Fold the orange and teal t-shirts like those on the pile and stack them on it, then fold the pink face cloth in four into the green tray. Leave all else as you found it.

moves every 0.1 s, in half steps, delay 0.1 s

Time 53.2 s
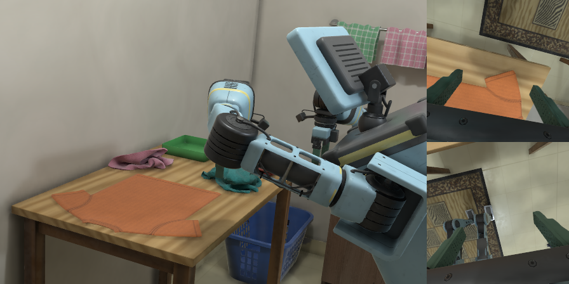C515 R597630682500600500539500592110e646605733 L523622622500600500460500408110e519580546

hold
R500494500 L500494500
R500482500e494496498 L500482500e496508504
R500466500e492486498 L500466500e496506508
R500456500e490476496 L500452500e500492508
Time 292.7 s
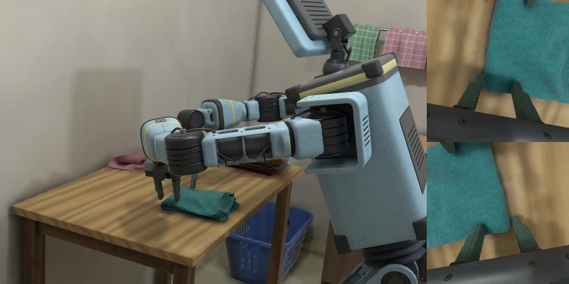C515 R492660686500597475409511539045e558600739 L482661658519597516591489460046e495598576

hold
hold
R500510500 L500510500
R500520500 L500520500
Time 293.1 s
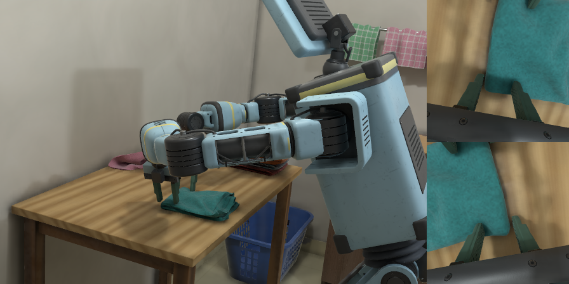C515 R492660685500597475409510539045e558600739 L482661658518597517591490460046e495598576

R500522500 L500524502
R500520500 L500520502
R500514500 L500512500
hold
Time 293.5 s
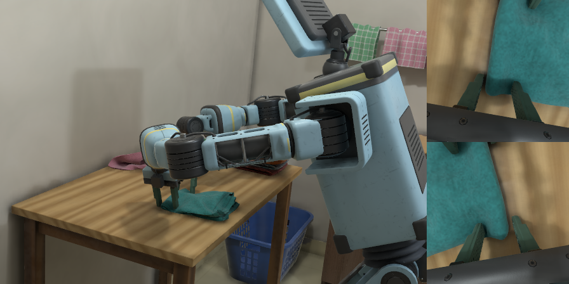C515 R492664685500597475409510539046e558602738 L482665658518597517591490460046e495600576

hold
hold
R500506500502500500496 L502504500500500500496
hold
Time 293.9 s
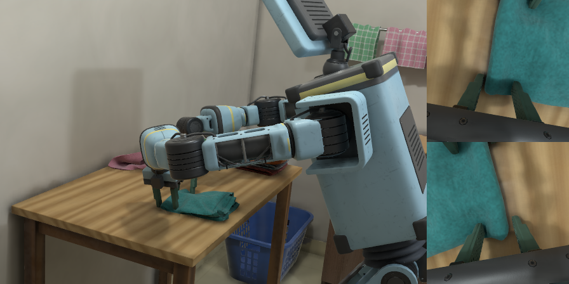C515 R492664685501597475409511539042e558602738 L482665658518597517591490460046e495600576

hold
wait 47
R500508500500502500495 L500504500500500500492
hold
hold
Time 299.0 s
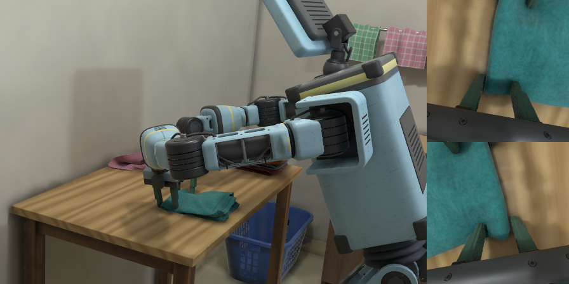C515 R492664685501597475409511540037e558602738 L482665658519597517591489460035e495600576

R500508502500500502497 L500506500500500500503
hold
R498508502
R498508502502500500496 L500504498500500500492
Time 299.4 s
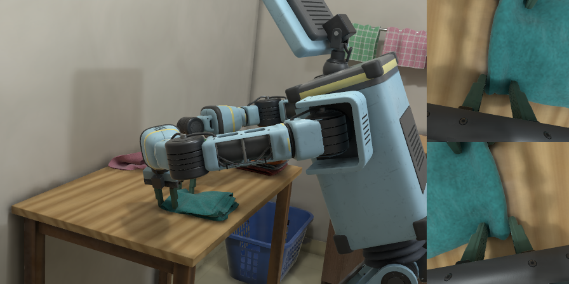C515 R492664685501597474409511540035e558602738 L482665658519597517591489460037e495600576

hold
R500508502
L500506500
R500508502500500502494 L500506500498500500497
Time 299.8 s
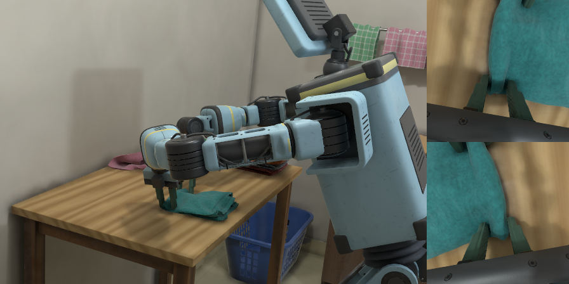C515 R492664685501597475409511540031e558602738 L482665658519597517591489460030e495600576

hold
L500506500500500502500
hold
R500508500502500500495 L500506500500500500494
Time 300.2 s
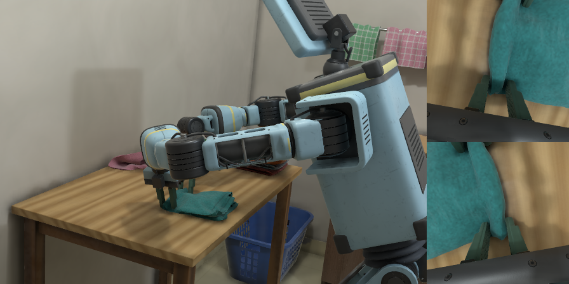C515 R492664685500597475409511539026e559602739 L482665658518597517591490460028e495600576

L500506500
L500506500
hold
hold
R498502500500500500500 L498502500
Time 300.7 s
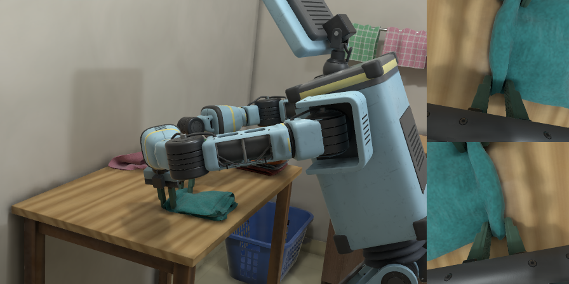C515 R492664685500597475409511540022e558602739 L483665658519597517591489460023e495600576

hold
hold
R500502500 L500502500
hold
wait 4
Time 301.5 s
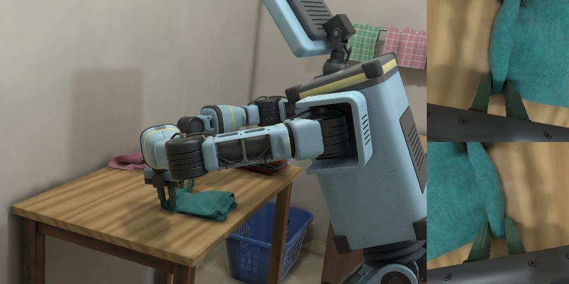C515 R492663685500597475409511540022e558602739 L482665658519597517591489460022e495600576

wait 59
R500504500500500500494 L500502500500500500494
L500504500
L500504500500500500494
hold
R500504500500500500495 L500504500500500500495
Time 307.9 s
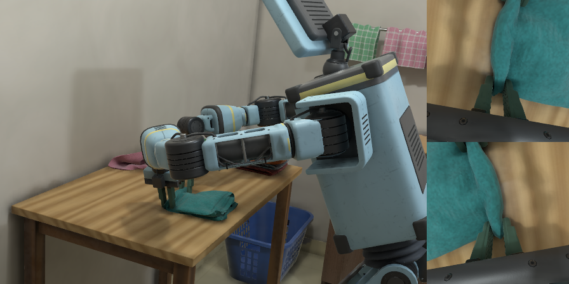C515 R492663685500597475409511540017e558602739 L482665658519597517591489460017e495600576

R502506500 L502504500
R502506500500500500495 L502506498500500500496
R502506500 L502506498
R502508500
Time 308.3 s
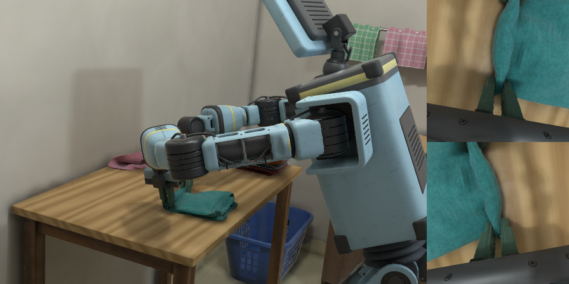C515 R493663685500597475409511540010e559602739 L483665658518597517591490460012e495600576

hold
hold
R500508502500500500495 L502506498498500500494
R500508502500500500495 L502506498498500500494
hold
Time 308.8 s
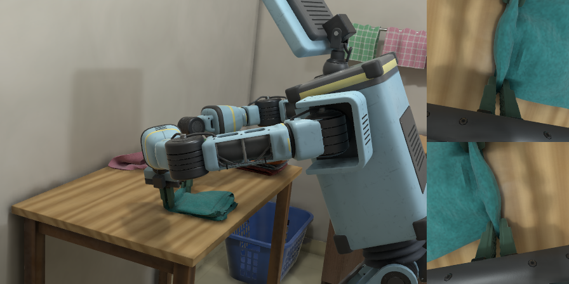C515 R493663685500597474409511539007e559602739 L483665658518597517591490460008e495600576

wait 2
R502496502502500500500 L502494498500500500500
R504484500504500502500 L502482498502500502500
R504476500504500504500 L502474498502500504500
R504472498502500506500 L502470496502500506500
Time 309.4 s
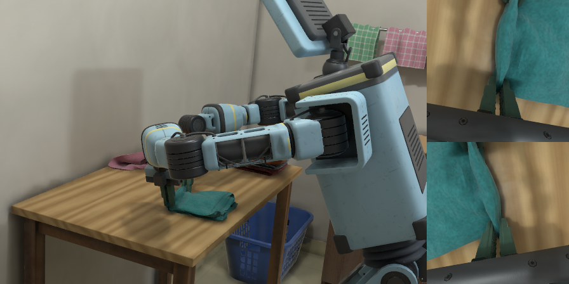C515 R493661685499597476409509540007e559600740 L483662658517597518591491460007e495598574

R506462496502500508500 L506460496502500508500
R508452496504500510500 L510452496504500510500
R510444496506500512500 L510446496506500512500
R512444494506500512500e506466520 L512446496506500512500
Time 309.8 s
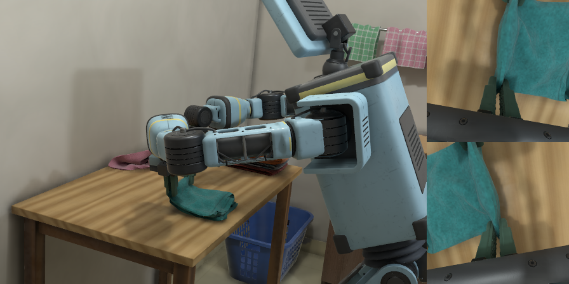C515 R495651684492597479408501540007e561596744 L485652657510597521592499460007e495594570

R512446494504500510500e506464518 L510446496504500510500
R510446494504500510500 L510446496504500510500
R508440498504500510500 L508440498504500512500
R506434500506500512500 L508436502504500512500
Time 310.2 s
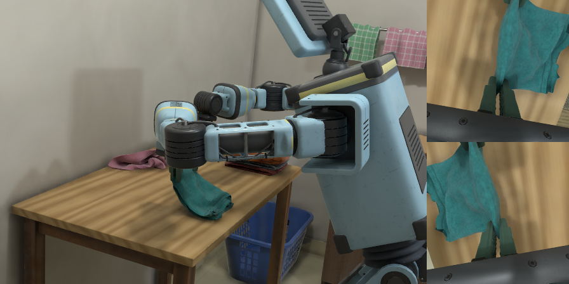C515 R497639683484597482409492540007e562589748 L487640656501597524591508460007e494588566

R504432502506500512500 L504430504506500510500
R504432504504500510500 L504432502506500510500
R504430504504500510500 L506432502504500510500e500462494
R504430504504500512500 L504430506504500512500e500460498
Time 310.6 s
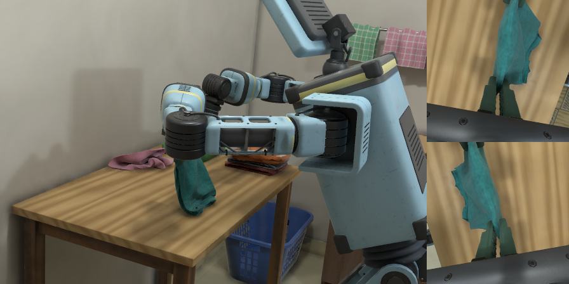C515 R499624684475596486410483539007e563581750 L488625657494596527590517461007e494581564

R498428510506500512500 L496428512506500514500e500460506
R488426520506500514500 L490426520506500514500
R484424524506500514500 L486424524506500514500
R484424524506500514500 L484424524506500514500
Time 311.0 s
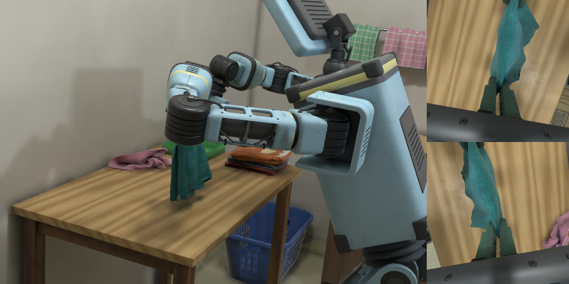C515 R497607687466593490412472538007e565572751 L487608660484593532588528462007e494573567

R486424522506500514500e510456504 L484424522506500514500
R486428522506500514500 L486428520506500512500
R490456514 L492456514504500508500
R496484506502502504500 L496484506
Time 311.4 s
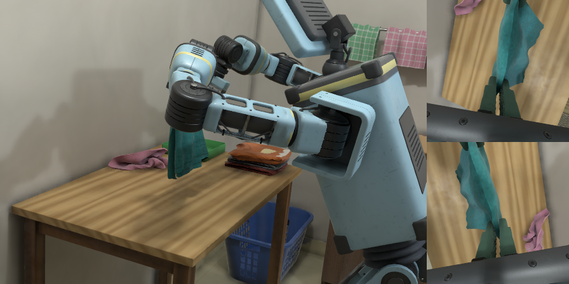C515 R494593691458590493415463537007e567565752 L484594664476590535585537463007e494567571

hold
hold
hold
hold
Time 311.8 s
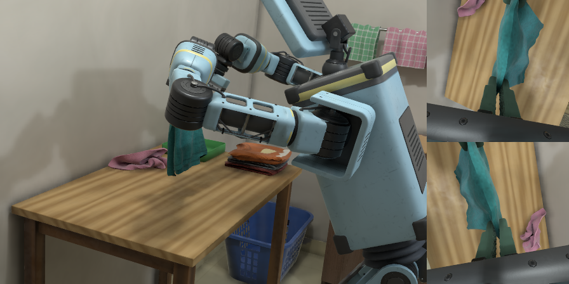C515 R494593691457590494415462537007e567565752 L484594665476590535585537463007e494566571

hold
hold
hold
hold
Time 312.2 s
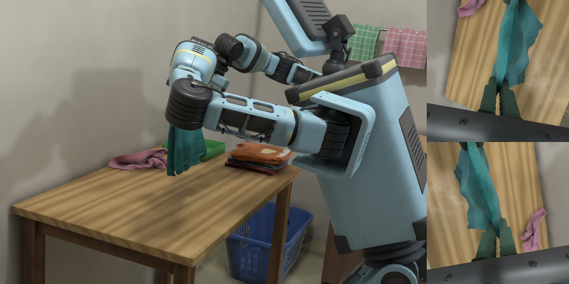C515 R494594691457590494415462537007e567565752 L484594665476590535585537463007e494567571

hold
hold
hold
hold
